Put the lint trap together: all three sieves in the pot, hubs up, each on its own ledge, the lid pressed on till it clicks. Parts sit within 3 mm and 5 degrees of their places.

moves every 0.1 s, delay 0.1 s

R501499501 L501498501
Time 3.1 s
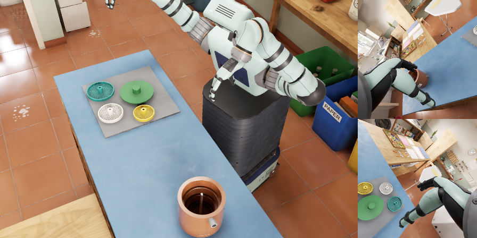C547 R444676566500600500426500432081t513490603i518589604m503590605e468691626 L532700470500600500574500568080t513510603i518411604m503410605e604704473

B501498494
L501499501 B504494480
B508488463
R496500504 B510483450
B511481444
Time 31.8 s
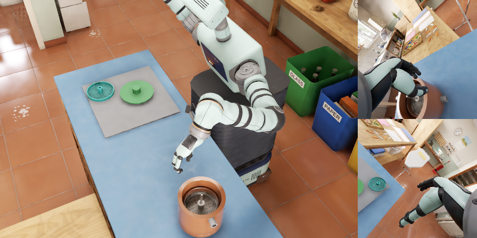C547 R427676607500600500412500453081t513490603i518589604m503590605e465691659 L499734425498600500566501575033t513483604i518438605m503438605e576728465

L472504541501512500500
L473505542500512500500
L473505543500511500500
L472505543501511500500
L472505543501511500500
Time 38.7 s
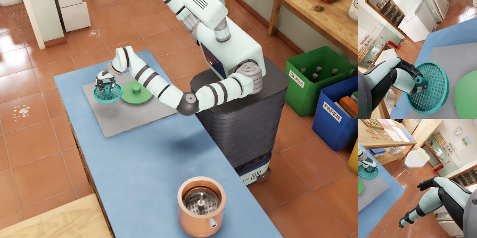C547 R427676607500600500412500453081t513490603i518589604m503590605e465691659 L424757535499600500599501490014t513474604i518449606m503448605e506741497

L530490457500490499500
L530490457500490499500
L530489458500489499500
L530490458500489499500
L530490458500490499500
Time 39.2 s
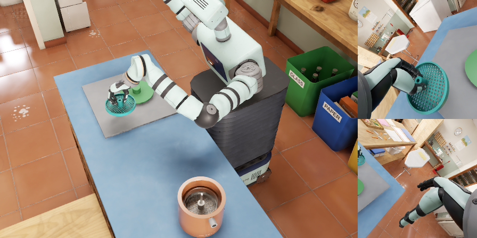C547 R427676607500600500412500453081t513490603i518589604m503590605e465691659 L440752511499600500600501510014t513475604i518449605m503448605e522738480

L530489458500490499500
L530489458500490499500
L530490458500490499500
L530490458500489499500
L530490458500489500500
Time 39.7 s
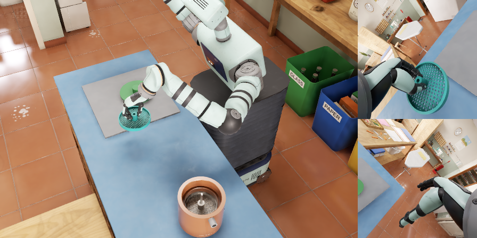C547 R427676607500600500412500453081t513490603i518589604m503590605e465691659 L457746485500600501595500531014t513475604i518449605m503448605e541735469

L529489459499490500500
L529489459499490499500
L529490459500490499500
L529490459500490500500
L529489459500490500500
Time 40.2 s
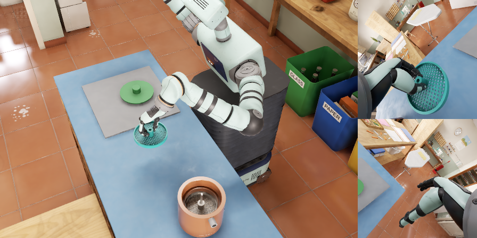C547 R427676607500600500412500453081t513490603i518589604m503590605e465691659 L474741462500600501587500549014t513475604i518449605m503448605e558732465

L529489459500489499500
L529489460499489499500
L529490460499489500500
L529491460499489500500
L529492460499490500500
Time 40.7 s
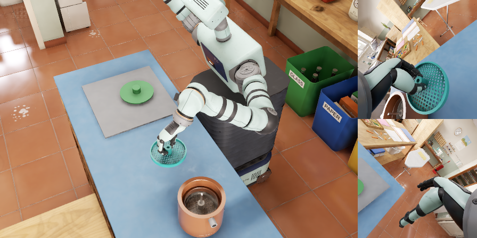C547 R427676607500600500412500453081t513490603i518589604m503590605e465691659 L488737441500600501577500564014t513475604i518449605m503448605e570729465

L529494460500490500500
L529496460500490500500
L529496459499490500500
L529497460499490499500
L527498464499490499500
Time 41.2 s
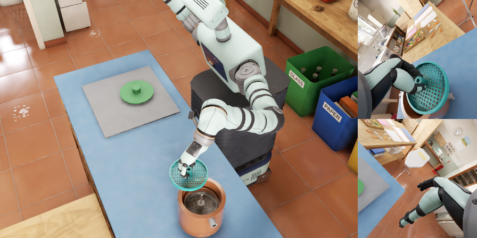C547 R427676607500600500412500453081t513490603i518589604m503590605e465691659 L506734415499600501561499579014t513475604i518449605m503448605e575728465

L522499469499491500500
L514504481499495500500
L506507493
L502505498
hold
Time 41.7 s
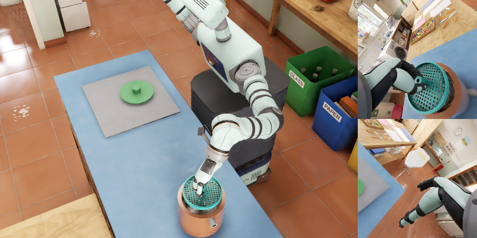C547 R427676607500600500412500453081t513490603i518589604m503590605e465691659 L514737403500600501553499585014t513475604i518449605m503448605e575729465

L500499502499500500500
hold
hold
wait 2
L500498503
L499497504
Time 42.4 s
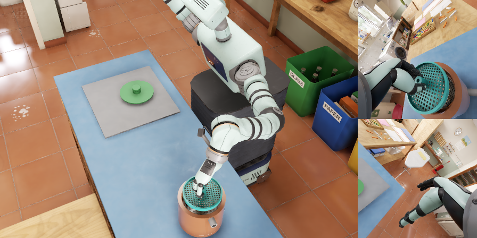C547 R427676607500600500412500453081t513490603i518589604m503590605e465691659 L514738402500600500553500585014t513475604i518449605m503448605e575729465

hold
L500498502
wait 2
L501500502500500501500
L502503502
L502505502501500501500
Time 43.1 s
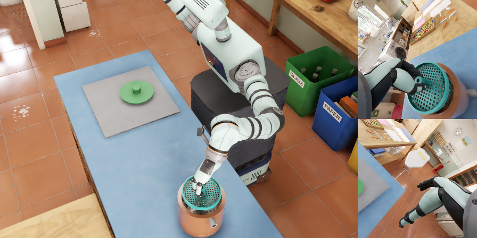C547 R427676607500600500412500453081t513490603i518589604m503590605e465691659 L514738403499600500553500585014t513475604i518449605m503448605e576729465

L501506501
L501511501
L501515502
L501518502
L501519502
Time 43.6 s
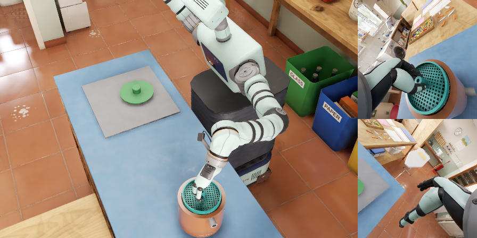C547 R427676607500600500412500453081t513490603i518589604m503590605e465691659 L514744403499600501553500585014t513475604i518449605m503448605e580731465

L501515502
L500509501t502489497i500507498m500504498
L500503501t501496499i500502499m500501499
Lt500501500i500499500m500499500
Lt500501500i500499500m500498500
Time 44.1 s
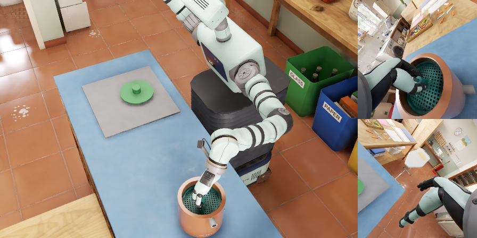C547 R427676607500600500412500453081t513490603i518589604m503590605e465691659 L514752403498600501553500585015t513475604i518448605m503447605e583732465

Lt500502500i500499500m500498500
Lt500502500i500498500m500497500
Lt500505500i500493500m500495500
L501498502
Lt500503500
hold
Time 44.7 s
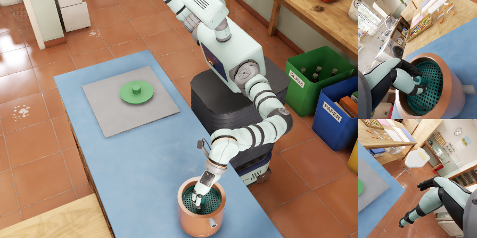C547 R427676607500600500412500453081t513490603i518589604m503590605e465691659 L514752403499600501553500585025t513480605i518442605m503442605e583732465

hold
hold
L501491501
L501482501
L500471502
L500462504t500502500i500498500m500497501
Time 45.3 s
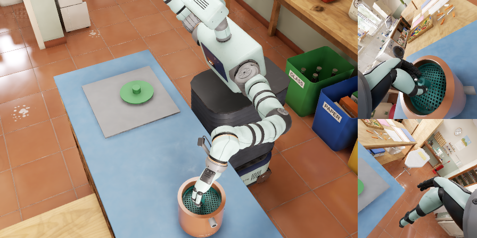C547 R427676607500600500412500453081t513490603i518589604m503590605e465691659 L514747403499600502553499585028t513481605i518440605m503441605e582731465

L495463514500503500500t500508500i500492500m500491501
L490470526500506500500t500509500i500491500m500490500
L486483538499509500500
L483495546499511500500
L481501549500511500500
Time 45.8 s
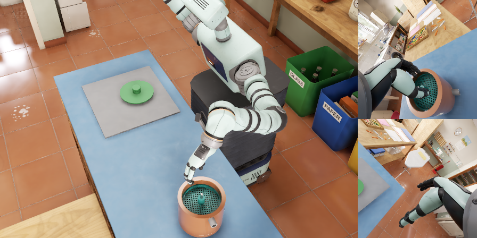C547 R427676607500600500412500453081t513490603i518589604m503590605e465691659 L510733413499600501560500580044t513489605i518432605m503432605e578728465

L480503549501510500500
L481504547501511500500e502498501
L482504545501513500500
L482505547501514500500
L481506549501513500500
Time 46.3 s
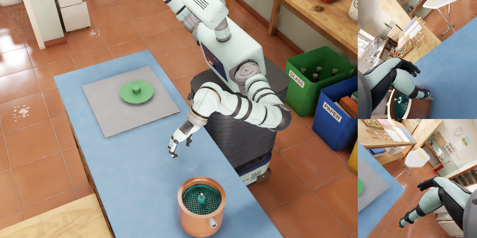C547 R427676607500600500412500453081t513490603i518589604m503590605e465691659 L498735441499600500578501563047t513490605i518431605m503431605e581727466

L480506549501512500500
L480507549501512500500
L480507550501513500500
L480506550501513500500
L480506549501512500500
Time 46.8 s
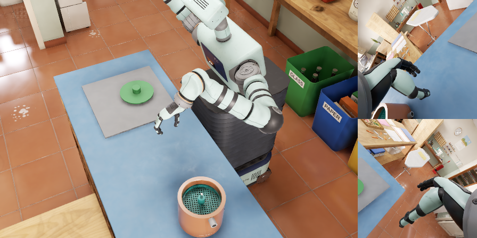C547 R427676607500600500412500453081t513490603i518589604m503590605e465691659 L486740468500600500590500543047t513490605i518431605m503431605e574729465

L480506549501512501500
L480506549501512501500
L481506549501512500500
L481506549500512500500
L481506548500512500500
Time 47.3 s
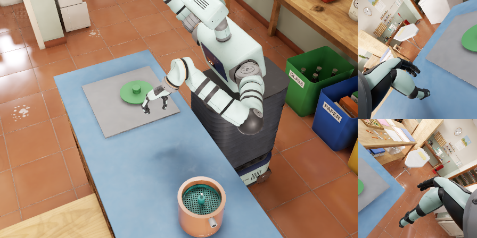C547 R427676607500600500412500453081t513490603i518589604m503590605e465691659 L475744495500600500598500521047t513490605i518431605m503431605e558731465

L481506548501512500500
L481506548501513501500
L481506548500512501500
L481505548500512500500
L480506548500512500500
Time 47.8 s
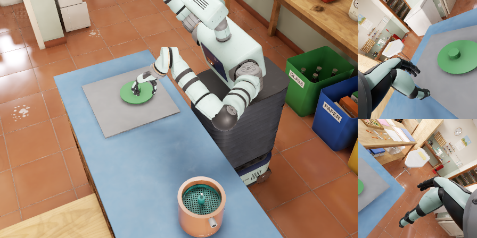C547 R427676607500600500412500453081t513490603i518589604m503590605e465691659 L465747519500600500600500500047t513490605i518431605m503431605e537732471

L481506548501512501500e462511523
L482506546501512501500e464513525
L483507543500512501500
L487515534500509501500
L491522523501505501500
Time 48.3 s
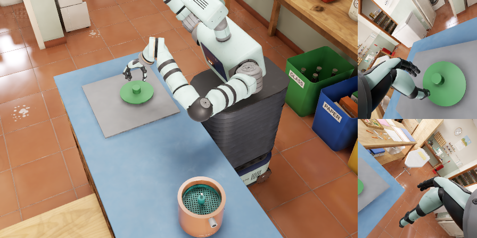C547 R427676607500600500412500453081t513490603i518589604m503590605e465691659 L453753547500600499597500475047t513490605i518431605m503431605e517735485

L496521511
L500515502
L502508499
hold
L501499500
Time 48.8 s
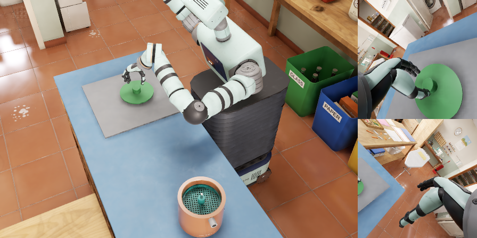C547 R427676607500600500412500453081t513490603i518589604m503590605e465691659 L451762552500600500596500473047t513490605i518431605m503431605e513742487

L501499500
hold
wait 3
L502498499
L502498498
hold
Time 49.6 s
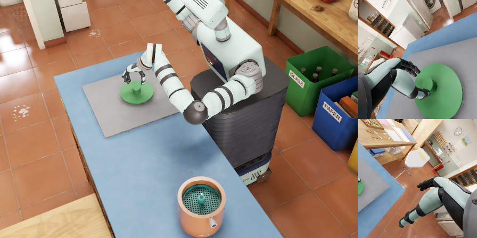C547 R427676607500600500412500453081t513490603i518589604m503590605e465691659 L451762552500600500596500473047t513490605i518431605m503431605e513742487

hold
L502504500
L502509500
L501515500
L501519500t500496500i500503500m500503500
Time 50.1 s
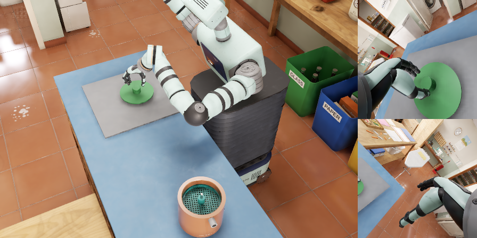C547 R427676607500600500412500453081t513490603i518589604m503590605e465691659 L451764551500600500596501473047t513490605i518431605m503431605e514744487

L501517500t500494500i500505500m500505500
L501512500
L502505501t500495500i500505500m500505500
Lt500496500i500505500m500505500
L501498500t500496500i500505500m500505500
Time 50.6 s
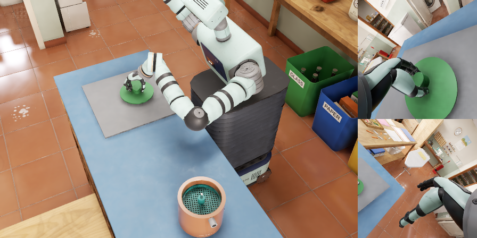C547 R427676607500600500412500453081t513490603i518589604m503590605e465691659 L451772551500600500596500473036t513485605i518436605m503436605e514749486

Lt500496500i500501500m500505500
Lt500501500m500505500
Lt500495499i499504499m500501500
Lt501485497i499511498m500503499
Lt501483496m501503498
Lt501480495i500513497m501505498
L501491500
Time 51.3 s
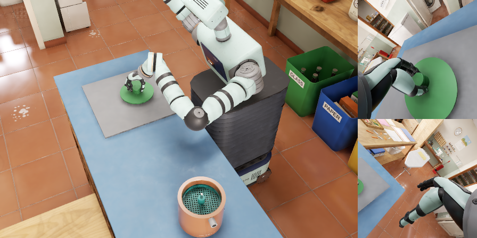C547 R427676607500600500412500453081t513490603i518589604m503590605e465691659 L451772551500600500596500473029t513482605i518440605m503440605e514749486

L502482498i499514496m500507498e499495501
L505472492t502481495
L508465485500499500500t503479494i499514496
L513470474500494500500t503476493i499516496m500508498
L516480466500489500500t503474491i499517495
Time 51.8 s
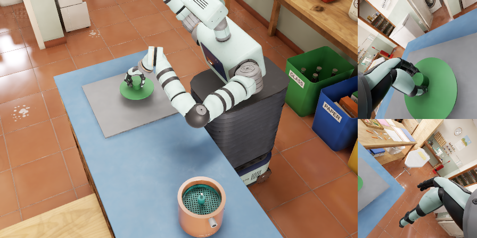C547 R427676607500600500412500453081t513490603i518589604m503590605e465691659 L452762548500600500596501474028t512482604i518440605m503441605e516743485

L518486459500488500500t503473490i499518494m500509497
L520487454500488500500t503473491
L521487453500488500500m501509497
L522488453500488499500
L522488453500488499500e535498484
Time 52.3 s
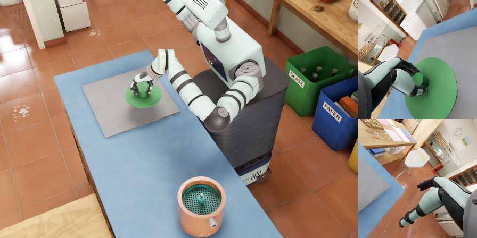C547 R427676607500600500412500453081t513490603i518589604m503590605e465691659 L462754525499600501600501495028t513481604i517440605m503441605e533736472

L521487452500488500500e535498487
L520488453500488499500
L521488453499488499500
L521488453499488500500
L521487453500488500500
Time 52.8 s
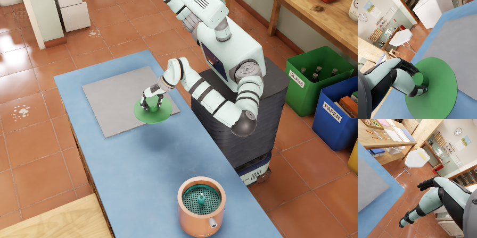C547 R427676607500600500412500453081t513490603i518589604m503590605e465691660 L473747499499600501598501518028t513481604i517440605m503441605e555733465

L521487453500488499500
L520487454499488499500
L520488454499488500500
L521488454499488500500
L521487454499488500500
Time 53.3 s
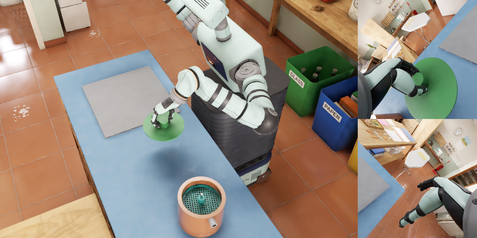C547 R427676607500600500412500453081t513490603i518589604m503590605e465691660 L485741472499600501592501540028t513481604i517440605m503441605e572729465

L520487454500488500500
L520488454500487500500
L520489454499487499500
L520491455499488499500
L520493455499489500500
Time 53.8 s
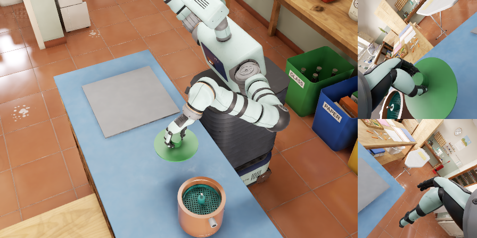C547 R427676607500600500412500453081t513490603i518589604m503590605e465691660 L495736448499600501581500559028t513481604i517440605m503441605e580727466

L521494454499489500500
L521496453499488500500
L520497453499488500500
L520497455499488499500
L518498459498488499500
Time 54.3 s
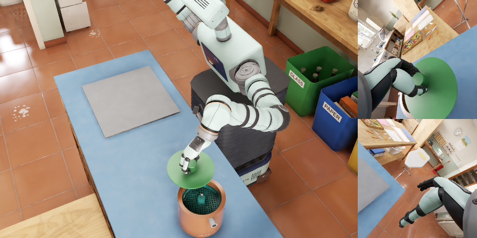C547 R427676607500600500412500453081t513490603i518589604m503590605e465691660 L507733419499600502565500576028t513481604i517440605m503441605e579728466

L515500465498490500500
L509504479499494500500
L504508492
L502505498
L500501501
